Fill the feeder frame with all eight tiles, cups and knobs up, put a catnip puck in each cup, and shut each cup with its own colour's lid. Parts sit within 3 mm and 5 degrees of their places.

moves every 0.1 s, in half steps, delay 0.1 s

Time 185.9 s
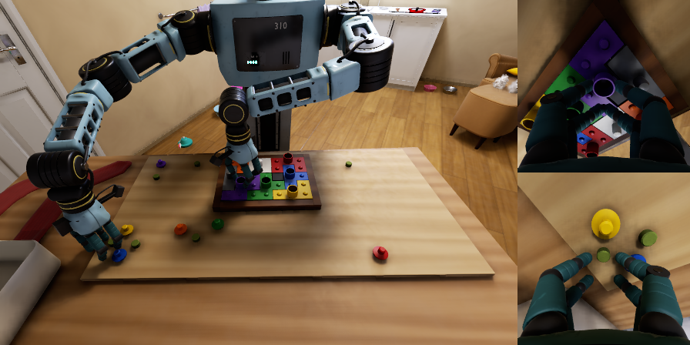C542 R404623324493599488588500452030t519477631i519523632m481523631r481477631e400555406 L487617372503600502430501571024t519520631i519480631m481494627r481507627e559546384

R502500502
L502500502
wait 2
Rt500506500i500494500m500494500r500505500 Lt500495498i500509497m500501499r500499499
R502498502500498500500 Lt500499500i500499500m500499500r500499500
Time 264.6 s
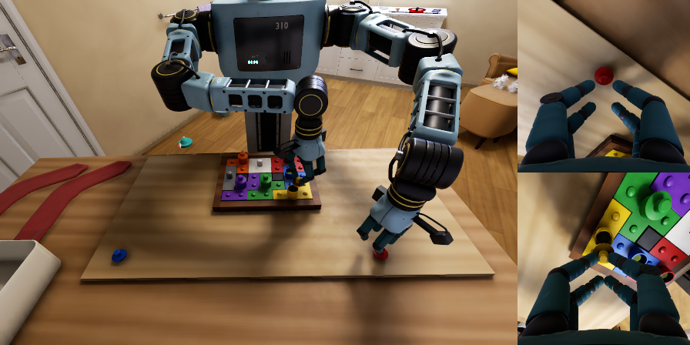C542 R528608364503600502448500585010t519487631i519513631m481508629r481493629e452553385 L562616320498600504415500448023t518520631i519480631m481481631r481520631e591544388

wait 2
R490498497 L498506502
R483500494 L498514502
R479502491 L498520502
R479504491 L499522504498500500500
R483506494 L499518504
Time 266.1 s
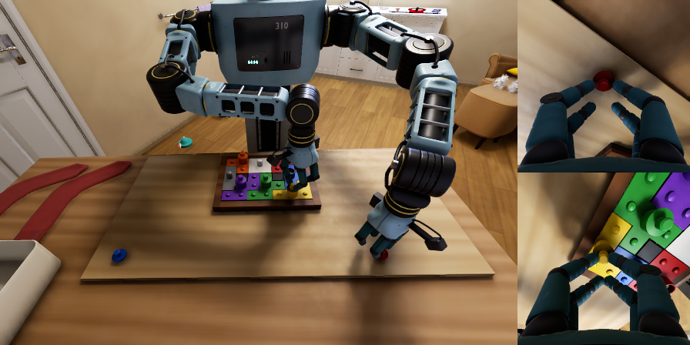C542 R524612362503600502448500585010t519487631i519513631m481508629r481493629e449554385 L562621320498600503415500448023t518520631i519480631m481481631r481520631e591547388

Rt500503499i500496499 Lt500495500i500505500m500505500r500494500
R498500502500498500500t500501500i500499500
Rt500499500i500501500m500501500r500499500 L498498502500498500500t500495500i500505500m500505500r500494500
Rt500497500i500503500m500504500r500496500 Lt500495500i500505500m500505500r500495500
Rt500497500i500503500 Lt500498499i500503499m500503499r500496499
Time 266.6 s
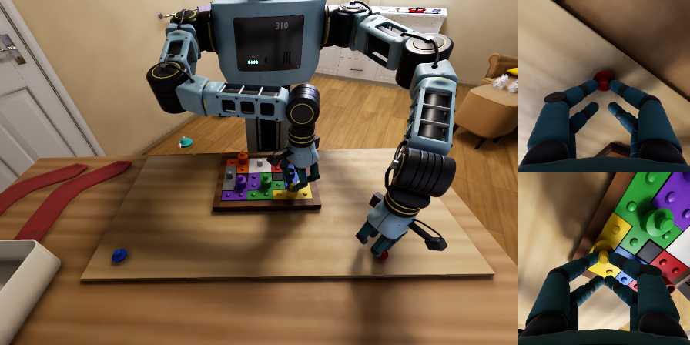C542 R524612362503600502447500585012t519486631i519514631m481509629r481492629e449554385 L562621320498600503415500447013t518514631i519485631m481485631r481514631e591547388

L499496504t500496498i500507497m500506497r500493497
R498492502m500504501r500495501 L499488504
R498484502t500499500i500501500m500504502r500495502 L499476504500502500500t500495499i500507498m500505499r500495498
R498474502500502500500m500504502r500495502 L498462502i500506498
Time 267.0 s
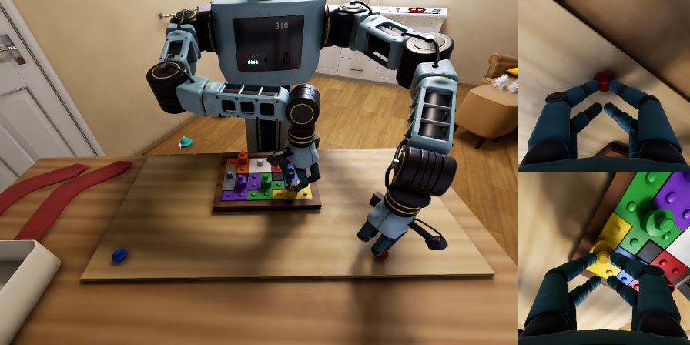C542 R524611362503600502447500585017t519483631i519517631m481514629r481486630e449554385 L562620320497600503415500447010t518513631i519487631m481492629r481507629e591546388

R498468502m500503501 L498454502m500502500
R498466502 L500458502
R498470502 L499466504
R498480502r500499500 L498480502
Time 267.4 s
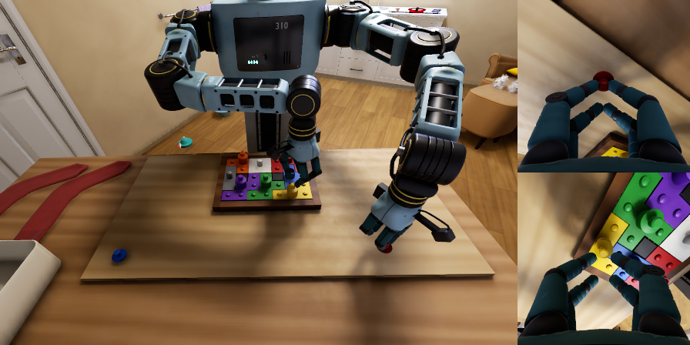C542 R524606362503600502448500585018t519483631i519517631m481516631r481484631e449551385 L562613320497600503415499448010t518513631i519487631m481492629r481507629e592543388

Rm500501501 L498490502
hold
hold
R473496494500496498500t500498500i500503500m500502500r500497500 L495472511
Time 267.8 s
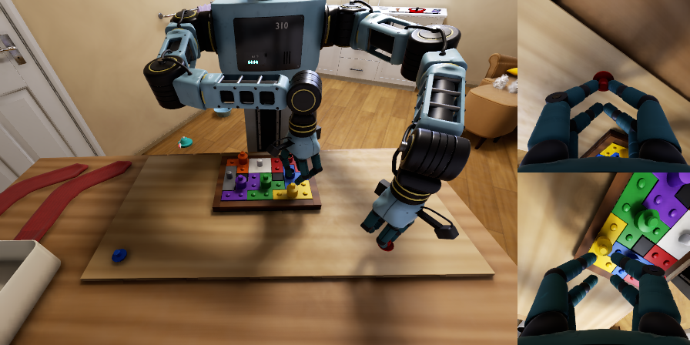C542 R524605362503600502448500585018t519483631i519517631m481517631r481483631e449551385 L562612320497600503415500448010t518513631i519487631m481492629r481507629e592543388

R443494484500492498500m500502500 L489448522
R400494468500486498500t500498500i500502500 L471436553e534458515
R371496458500484500500 L452442586
R350498451500480500500 L434462618
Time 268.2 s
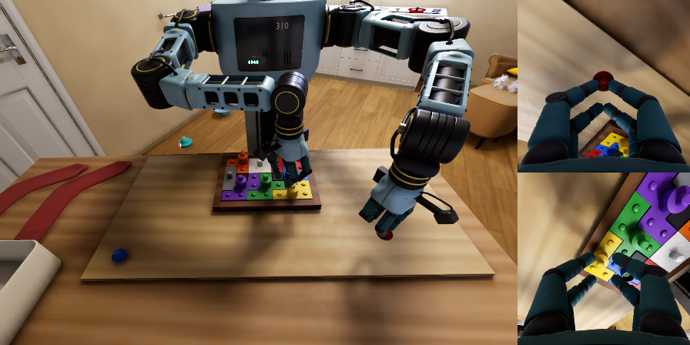C542 R514604358504600502444500583023t519481631i519520631m481519631r481480631e442551385 L560605325498600503415499448010t518513631i519487631m481492629r481507629e596539390

R341498448500480502500 L424480636502500500500
R339500446500478502500 L420494647
R339500446500480502500 L418498649
R341500446500480500500 L418500651
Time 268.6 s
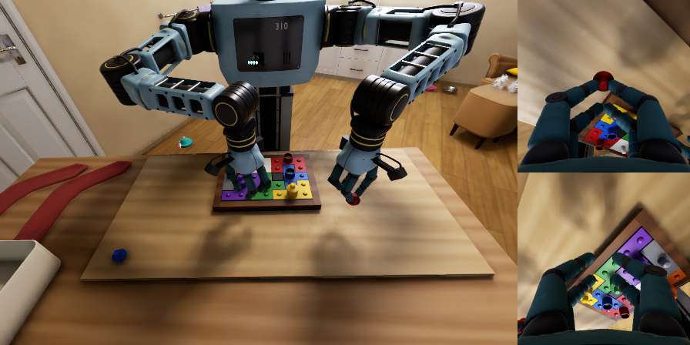C542 R484604347503600503433500574023t519480631i519520631m481519631r481480631e420550391 L545602349498600502415499448010t518513631i519487631m481492629r481507629e605534396

R341498446500480500500 L418500649e496490499
R341498446498478500500 L418500651e482488490
R339498446498478502500 L418500649
R341500446498478502500 L420500649
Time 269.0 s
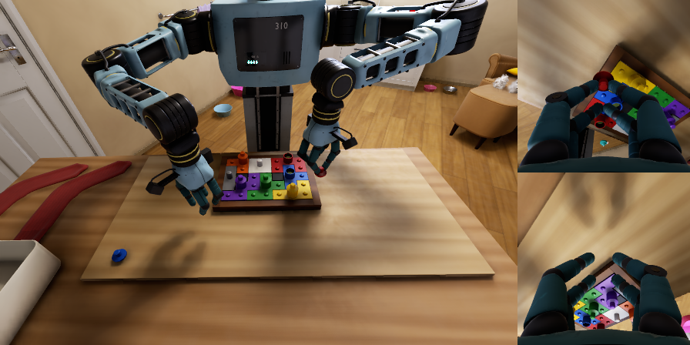C542 R461604339504600503425501567023t519480631i519520631m481519631r481480631e411549395 L533602370498600502415500448010t518513631i519487631m481492629r481507629e605532396

R341500446498480502500 L421500644
R345502447498480502500 L430504631
R351506448498480500500 L439512614
R371520456498482502500 L456522587
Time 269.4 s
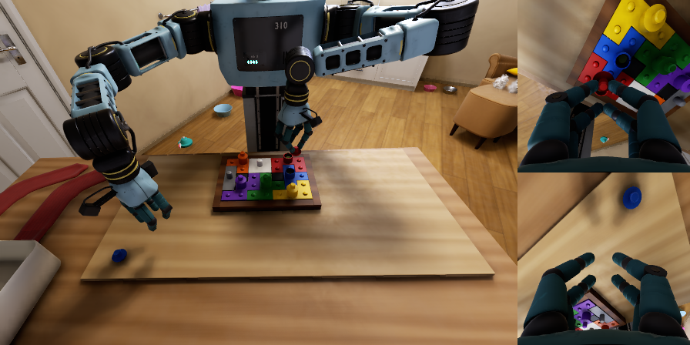C542 R431605328503600504417501556023t519480631i519520631m481519631r481480631e405547399 L519602395498600502415500448010t518513631i519487631m481492629r481507629e595531390

R396536466498484502500 L468528561e453510480
R432550479498488502500 L483530535
R464552489498490502500 L495526519
R485546496 L499518508
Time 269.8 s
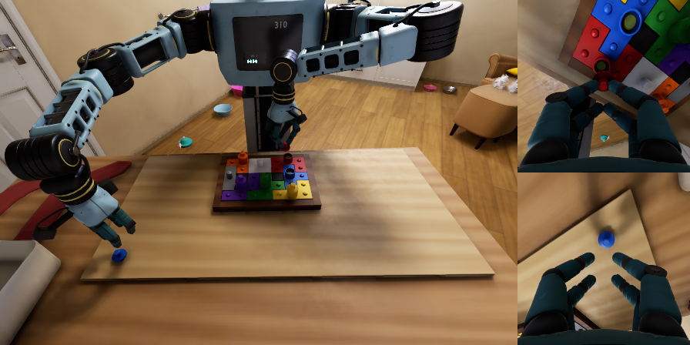C542 R417610323503600504413501550023t519480631i519520631m481519631r481480631e408548398 L515606402498600503415500448010t518513631i519487631m481492629r481507629e589532387

R498534498498496502500
R500518500
R502508502
hold
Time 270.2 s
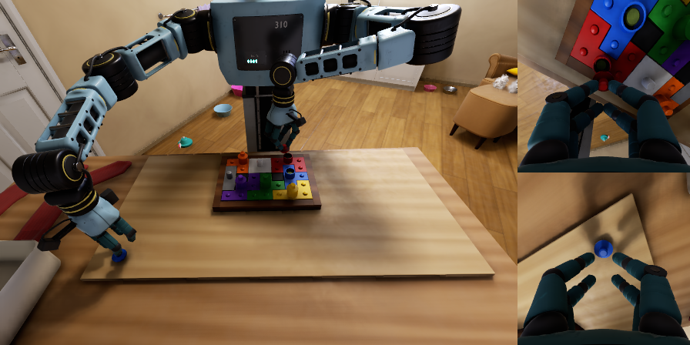C542 R416616323502600504412500548023t519480631i519520631m481519631r481480631e409551397 L515608403498600503415500448010t518513631i519487631m481492629r481507629e588533387

hold
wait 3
R505498503 L504500501
hold
R505496503 L504500501
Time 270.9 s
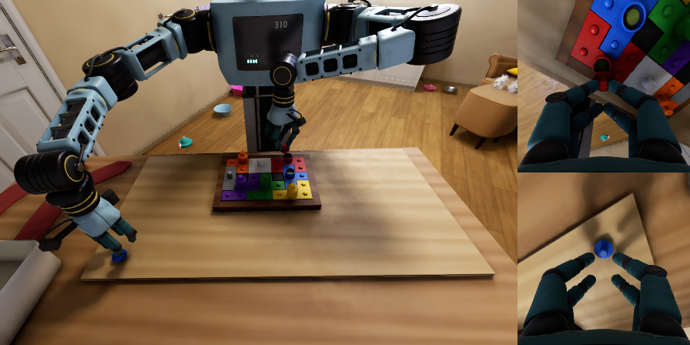C542 R416616323502600504412500548023t519480631i519520631m481519631r481480631e409551397 L515608403498600503415500448010t518513631i519487631m481492629r481507629e589533387

hold
hold
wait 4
R503506504 L505500495
R501514504 L511502490
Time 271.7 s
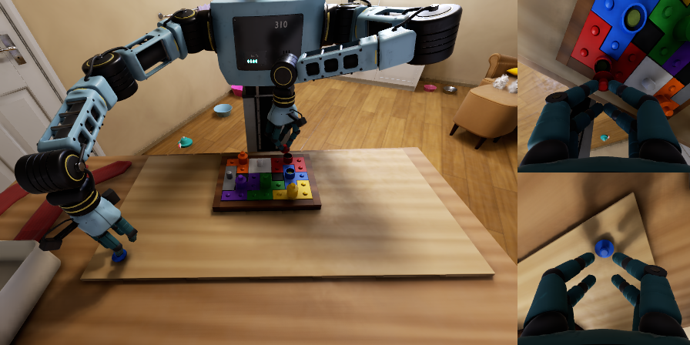C542 R417616323502600504412500548023t519480631i519520631m481519631r481480631e409551397 L515608403498600503415500448010t518513631i519487631m481492629r481507629e589533387

R501522504 L514502484
R501522504 L514504484
R503518504 L510506488
R502512502 L507508493
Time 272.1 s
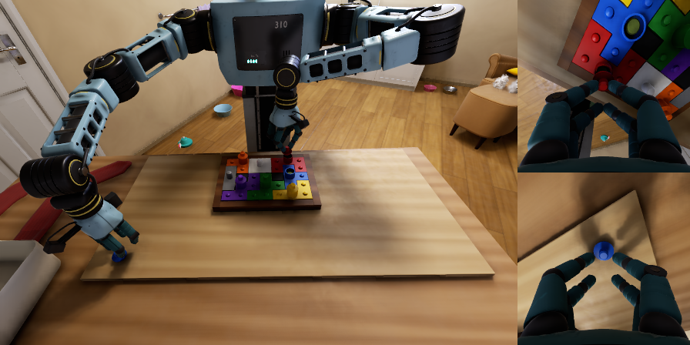C542 R416619323502600504412500548023t519480631i519520631m481519631r481480631e410552397 L517609400498600504415500448010t518513631i519487631m481492629r481507629e591534388

L504508497
L502510500
L502512502
L502514502
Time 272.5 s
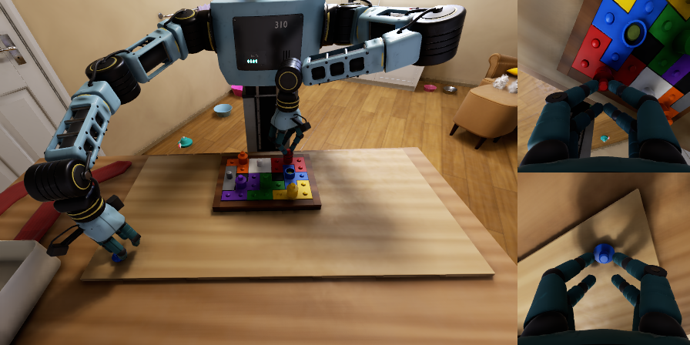C542 R417621323502600504412500548023t519480631i519520631m481519631r481480631e410553397 L518610399498600504415500448010t518513631i519487631m481492629r481507629e592535388

R501498504
hold
hold
hold
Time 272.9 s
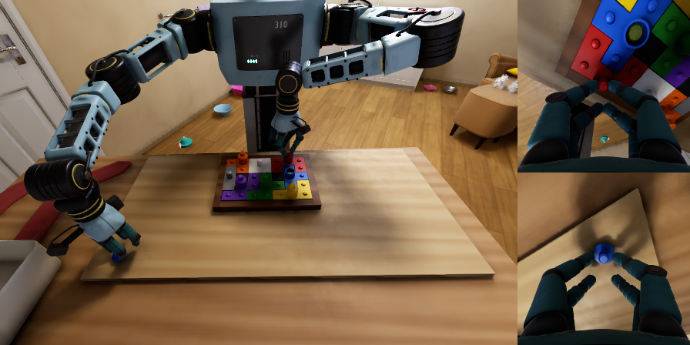C542 R416621323502600504412500548023t519480631i519520631m481519631r481480631e410553397 L518612399498600503415500448010t518512631i519487631m481492629r481507629e591535388

Rt500505500i500495500m500494500r500505500 Lt500497499i500505499r500499500
Lt500499500i500502500m500501500
Rt500505500i500495500m500494500r500505500 L500502502500498500500t500501500i500499500m500499500r500501500
R502498502500498500500t500505500i500495500m500495500r500505500 Lt500503500i500497500m500496500r500503500
Rt500501500i500499500m500498500r500501500 Lt500505500i500495500m500494500r500506500
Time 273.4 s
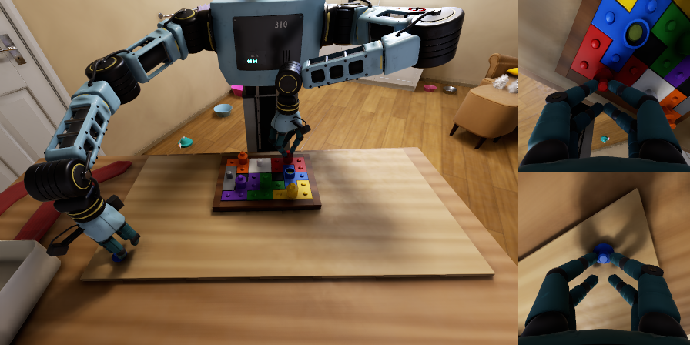C542 R416621323502600504412500548013t519486631i519515631m481513631r481485631e410553397 L518612399498600503415500447012t518514631i519485631m481492629r481507629e591535388

R503496504t500503498i500494497m500494497r500505498 L500498502t500507500i500493500m500491501r500509501
R503488504t500504498i500493497m500494497r500505498 L502492502t500504500i500496500m500492501r500509501
R501476504500502500500t500505498i500492497m500494497r500506498 L502484502500502500500i500499500m500494501r500507501
R500462502i500493498m500496499 L503474504r500504501
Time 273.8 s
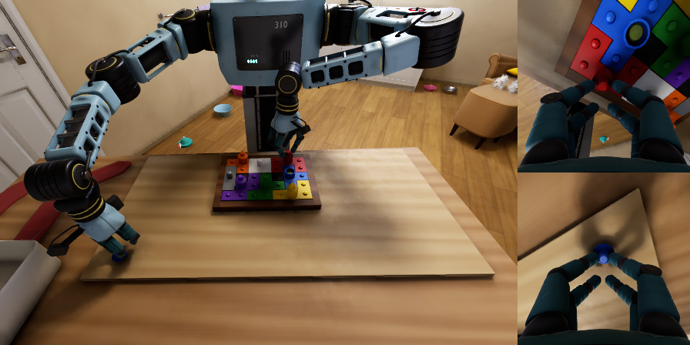C542 R417620323502600504412500547010t519487631i519513631m481508629r481490630e410552397 L517611399498600503415500447024t518520631i519480631m481483630r481516630e591535388

R502454502 L503468504
R502456502t500504499 L502468502
R503466504 L502472502
L500482502r500501500
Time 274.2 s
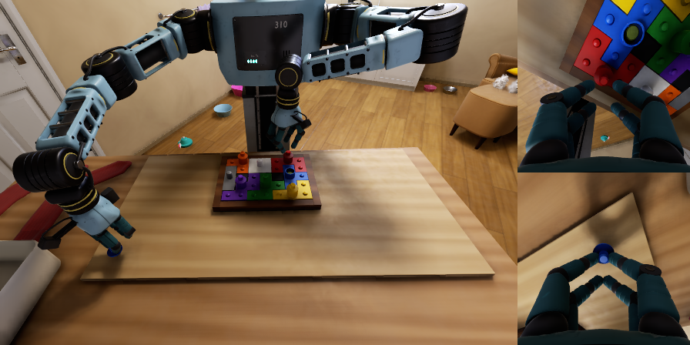C542 R417614323502600504412500548010t519487631i519513631m481506629r481492629e408550397 L518607399498600503415500448023t518520631i519480631m481481631r481519631e592533389

hold
hold
hold
R507474505 L525492492
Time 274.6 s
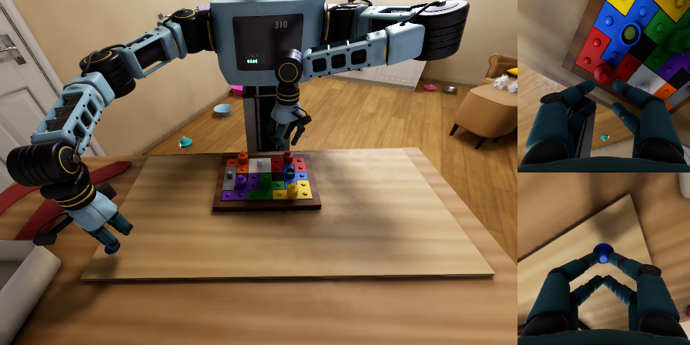C542 R417612323503600504412500548010t519487631i519513631m481506629r481492629e408549397 L517605399498600504415500448023t518520631i519480631m481481631r481520631e592532389

R518450512 L552486483
R546436528 L591478471
R577440546 L622476465
R608460562 L643474466
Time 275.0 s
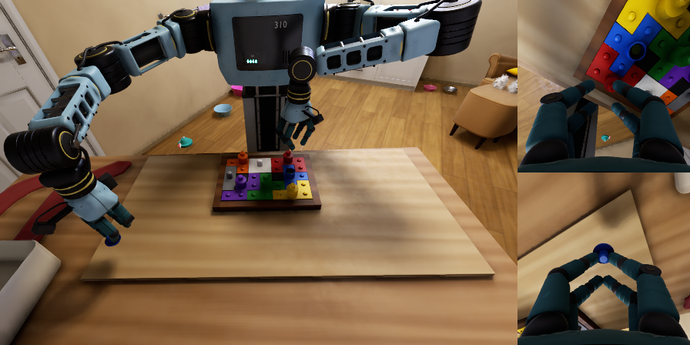C542 R422604326502600503412500548010t519487631i519513631m481506629r481492629e405546400 L529602395498600503415500448023t518520631i519480631m481481631r481520631e606531396

R625478571 L653474468
R634492578502500500500 L652474478
R637498580 L648474487
R637500582 L633476495
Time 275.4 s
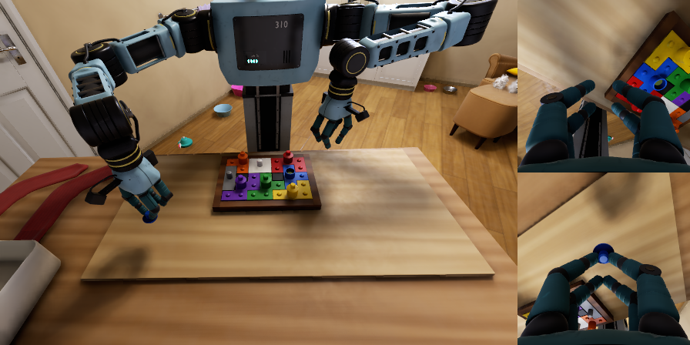C542 R443601338501600503412500548010t519487631i519513631m481506629r481492629e402547402 L554598391497600503415499448023t518520631i519480631m481481631r481520631e626533418

R639500581e522504481 L615480500
R639500581e531502473 L591484503
R639500581 L569490504
R639500581 L545496504
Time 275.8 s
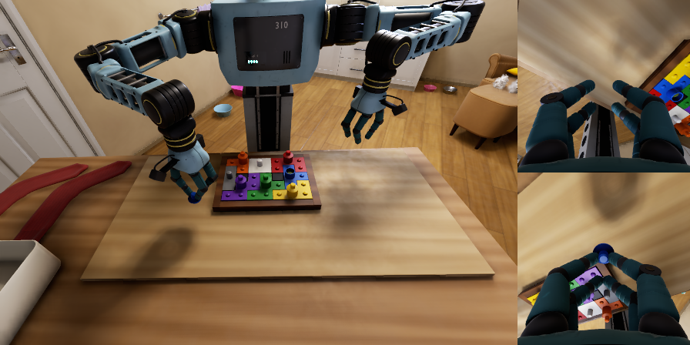C542 R466601352501600503412500548010t519487631i519513631m481506629r481492629e406547399 L571595391497600503415499448023t518520631i519480631m481481631r481520631e633538436

R638500579 L527502502
R637500580
R637500580
R637500582
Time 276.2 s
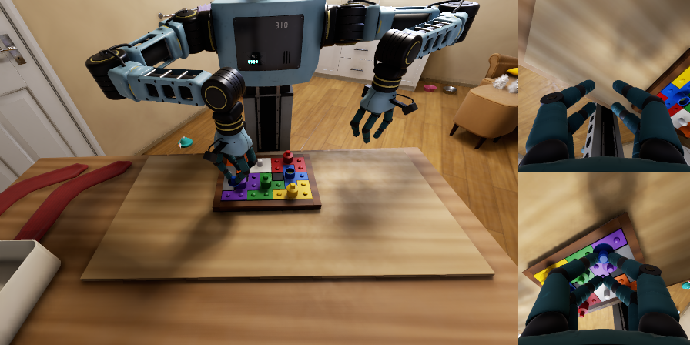C542 R489602365501600503412500548010t519487631i519513631m481506629r481492629e417549392 L575595391498600504415500448023t518520631i519480631m481481631r481520631e634538439

R637500582 L498500502
R632500578
R623500573
R608504564
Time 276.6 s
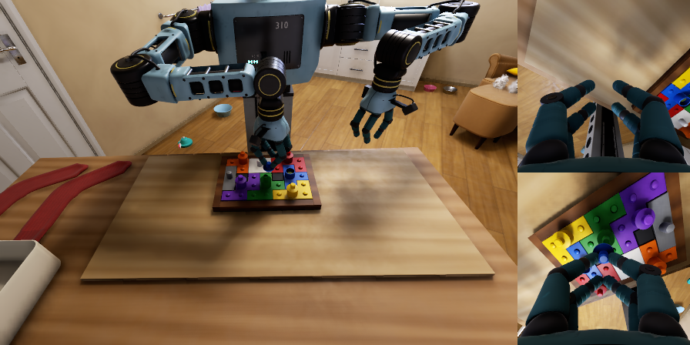C542 R509602376501600504412499548010t519487631i519513631m481506629r481492629e430550387 L575595391498600503415500448023t518520631i519480631m481481631r481520631e634538439

R588508552
R560518536
R534526524
R514530512
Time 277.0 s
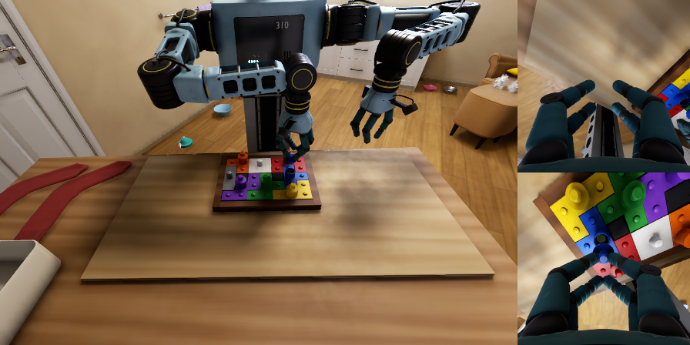C542 R523604384501600504412499548010t519487631i519513631m481506629r481492629e445551385 L575595391498600503415500448023t518520631i519480631m481481631r481520631e634538439

R503526506
hold
R498506502
hold
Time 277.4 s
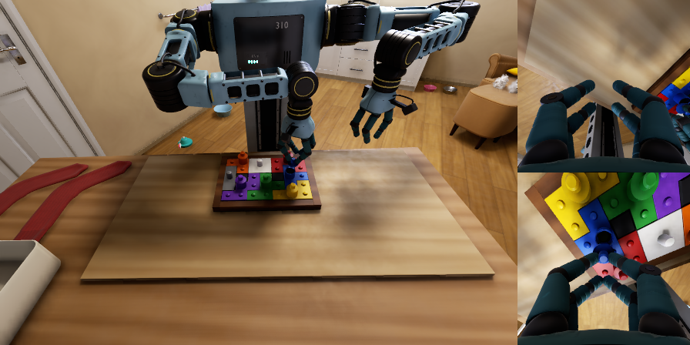C542 R525608385502600504412500548010t519487631i519513631m481506629r481492629e447553385 L575595391498600503415500448023t518520631i519480631m481481631r481520631e634538439

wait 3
R496500501 L496498501
R494500501 L494498501
hold
L496498503
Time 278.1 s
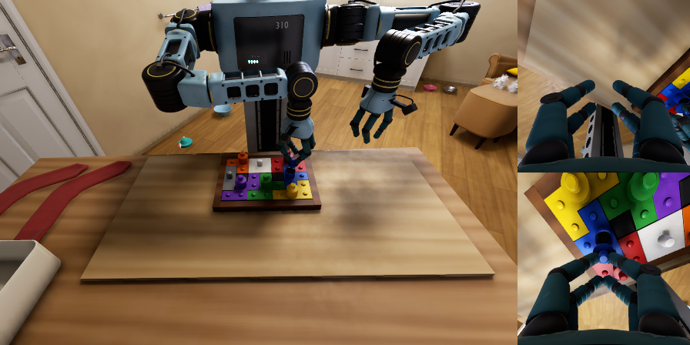C542 R524608385502600504412500548010t519487631i519513631m481506629r481492629e446553385 L575595391498600503415500448023t518520631i519480631m481481631r481520631e634538438

hold
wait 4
R495500495
R492502489
R490502483498500502500
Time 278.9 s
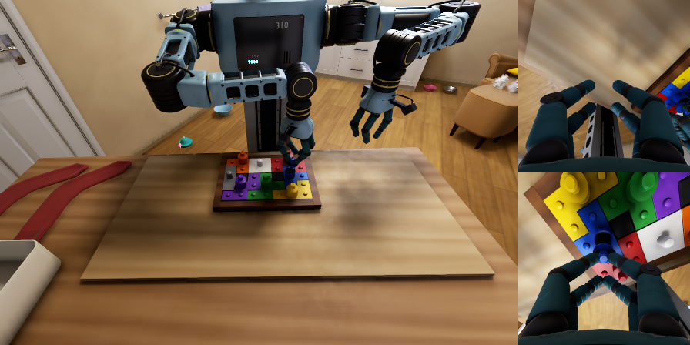C542 R524608384502600504412500548010t519487631i519513631m481506629r481492629e446553385 L575595391498600503415500448023t518520631i519480631m481481631r481520631e634538438

R488504484
R490504487
R493506493
R496508499
